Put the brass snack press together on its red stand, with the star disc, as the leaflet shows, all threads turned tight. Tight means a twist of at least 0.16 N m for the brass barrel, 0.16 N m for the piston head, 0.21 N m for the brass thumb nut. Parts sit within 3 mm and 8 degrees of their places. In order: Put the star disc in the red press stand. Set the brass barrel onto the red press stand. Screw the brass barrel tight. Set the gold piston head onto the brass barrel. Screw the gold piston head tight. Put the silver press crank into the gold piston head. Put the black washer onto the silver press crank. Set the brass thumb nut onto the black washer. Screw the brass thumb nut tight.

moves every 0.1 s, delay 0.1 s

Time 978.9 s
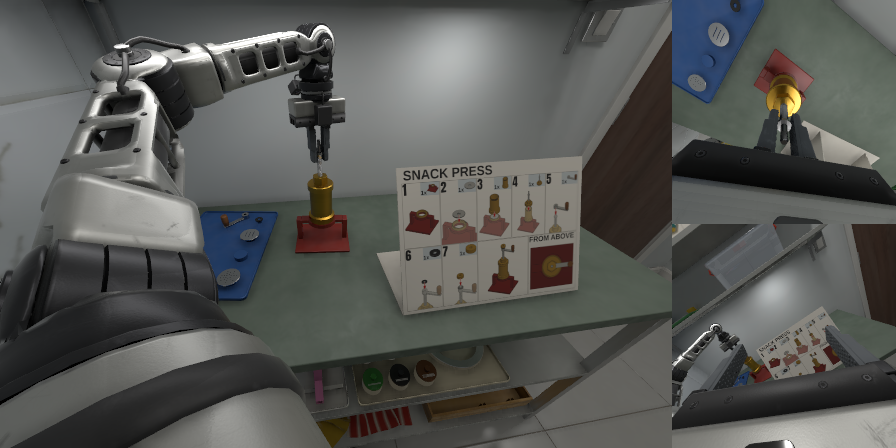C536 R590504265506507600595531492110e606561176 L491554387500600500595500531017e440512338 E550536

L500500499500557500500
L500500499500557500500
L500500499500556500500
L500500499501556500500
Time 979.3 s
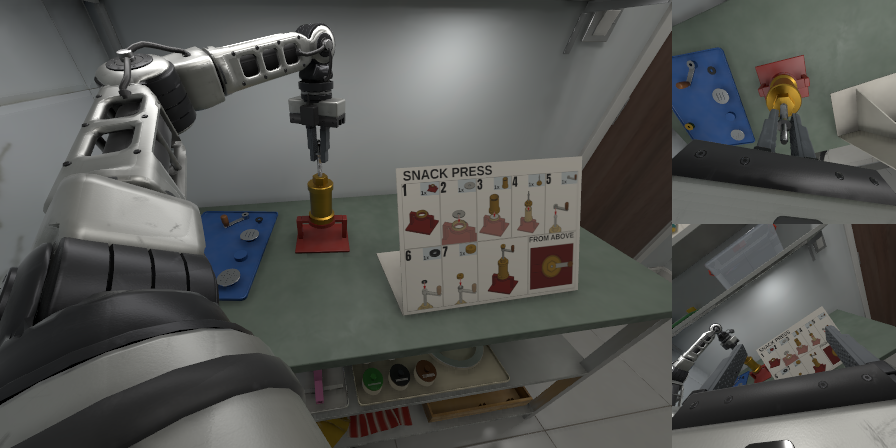C536 R590504265506507600595531492110e606561176 L491554387500600500587500450017e440513338 E550536

L500500499501557500500
L500500499500557500500e500504501
L500500499500557501500
L500500499501557500500
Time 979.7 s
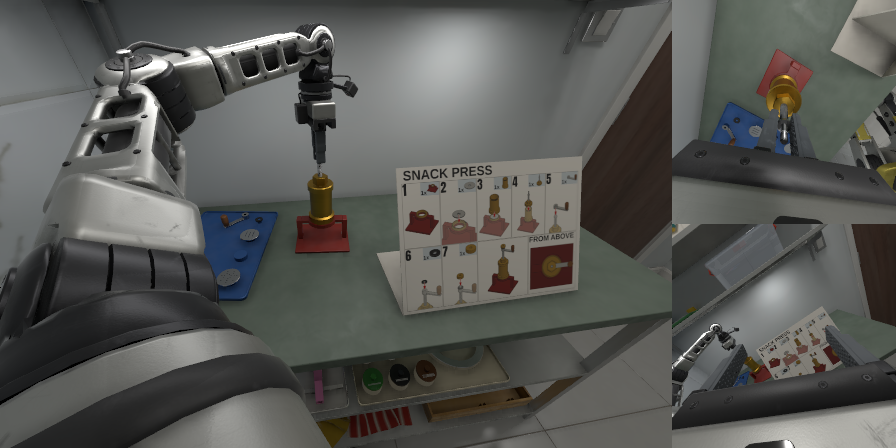C536 R590504265506507600595530492110e606561176 L491554387501600500522500402017e440514338 E550536

L500500499500557500500
L500500499500557500500e500503501
L500500499500557500500
L500500499500556500500
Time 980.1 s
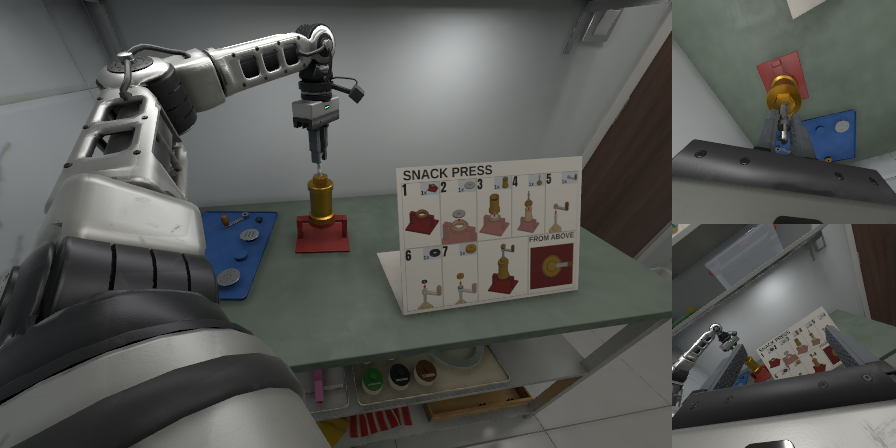C536 R590504265506507600595530492110e606561176 L491554387500600500442500419017e440514338 E550536

L500500499500556500500
L500500499500554500500
L500500500500541500500e500504501
L500500500500526500500
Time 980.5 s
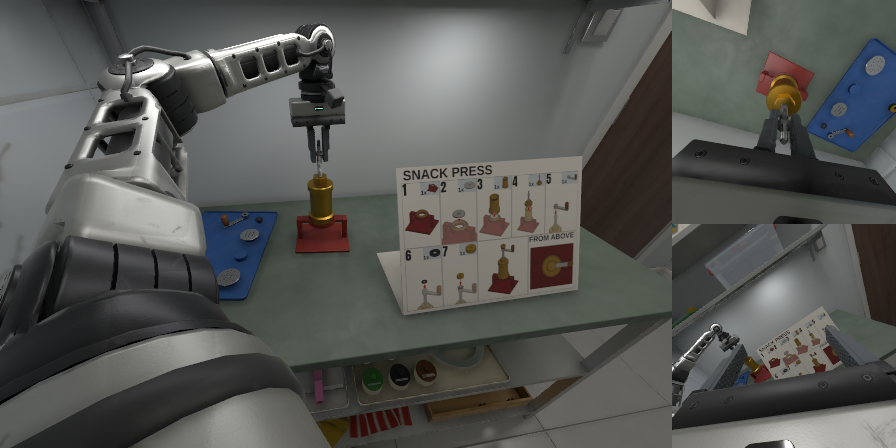C536 R590504265506507600595531492110e606561176 L491554387500600500401500486017e440514338 E550536

L500500499501513500500
hold
hold
L500500500499501500529
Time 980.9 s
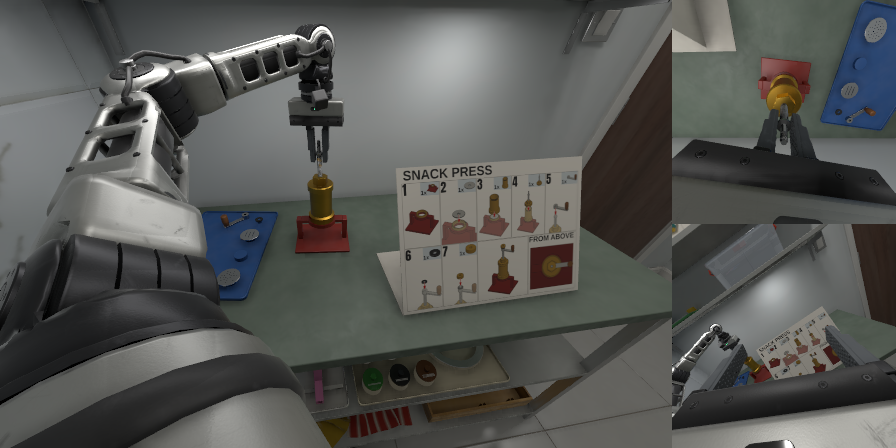C536 R590504265506507600595531493110e606561176 L491554387500600501400500510017e439515339 E550536

hold
hold
hold
L500500500500499500500
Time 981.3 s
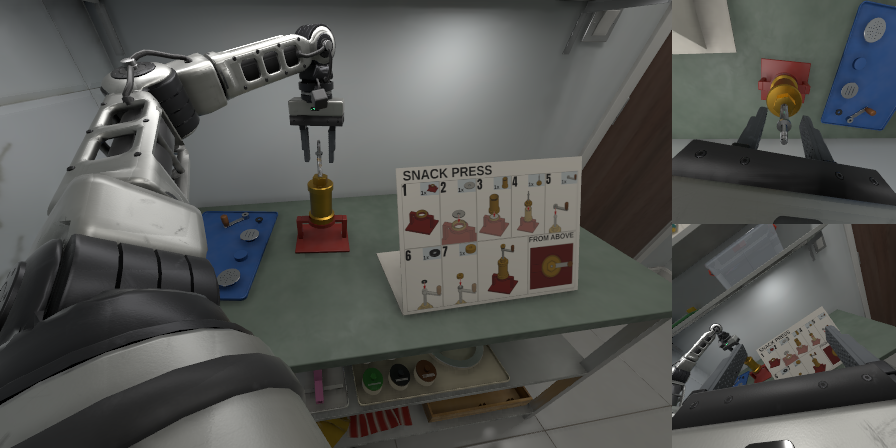C536 R590504265506507600595531492110e606561176 L491554387500600500401500510046e440515339 E550536

L500500500501493500500
L500500500501484500500
L500501499501471499500
L500501499502460499503
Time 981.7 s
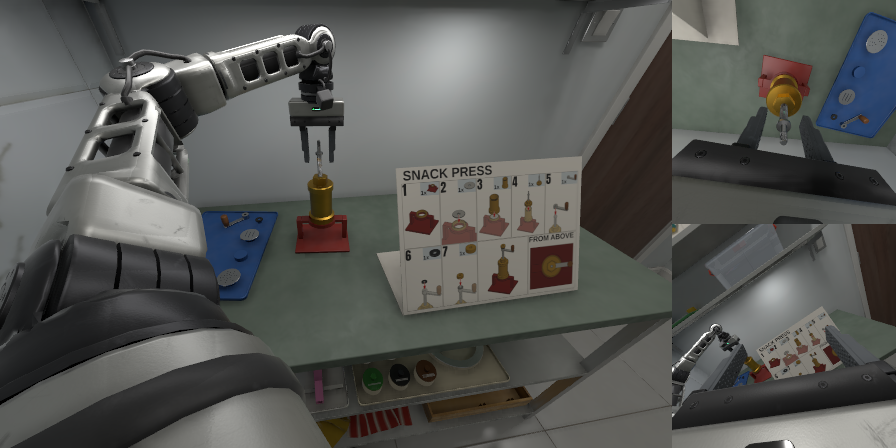C536 R590504265506507600595531492110e606561176 L491554387500600501400500494046e439515339 E550536

L499501499502453498500
L500501499502450498500
L500501500502449497500e495505499
L500501500502449497500
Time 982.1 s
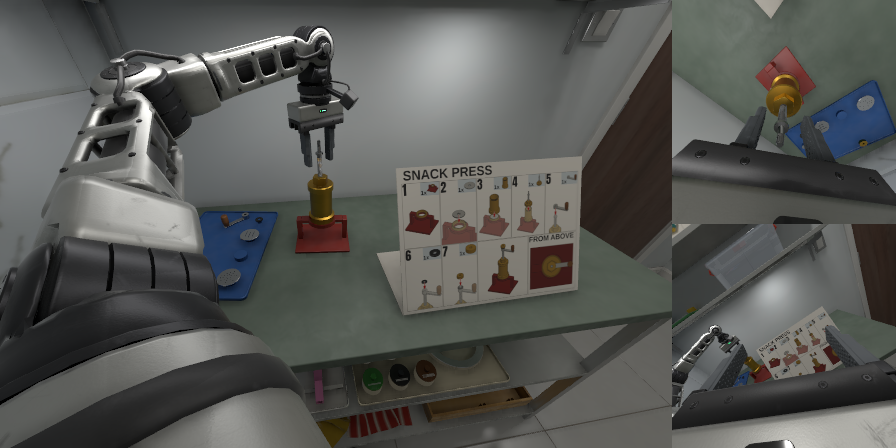C536 R590504265506507600595530492110e606561176 L491555386501600505428504431049e437515338 E550536

L499502499501449496500
L500501499502450496503
L500501500502450495500
L500502500503451494500
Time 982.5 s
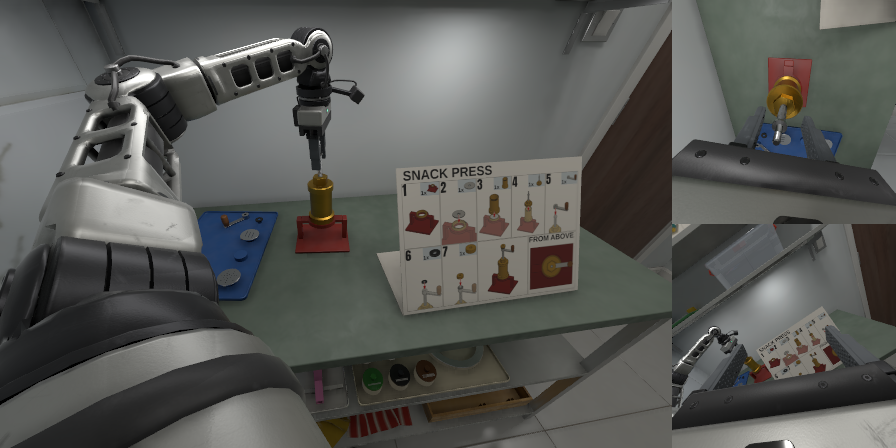C536 R590504265506507600595530493110e606561176 L491555386502600509494509401052e435517337 E550536

L500504500505454492500e490511498
L500505501508457491500e489515498
L500506501509458490500
L501506501509460488500
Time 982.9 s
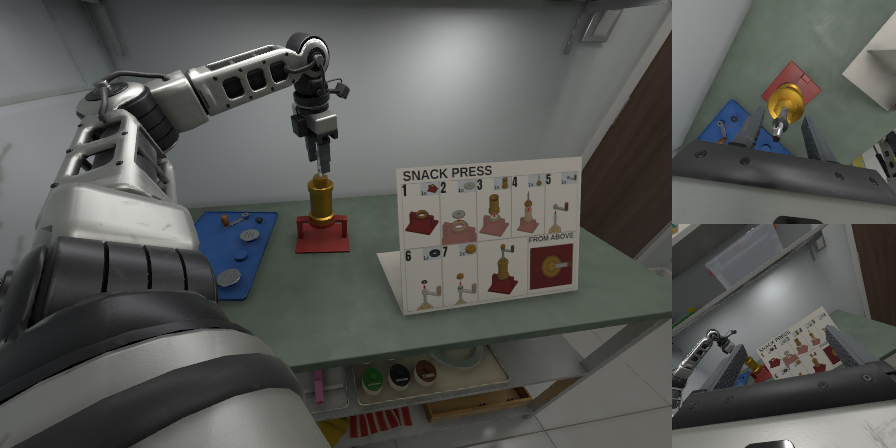C536 R590504265506507600595530493110e606561176 L491557386505598520558513420052e431521336 E550536

L500507501508461486500
L500508502508464486500
L500509501506471488500
L500511500504480491500
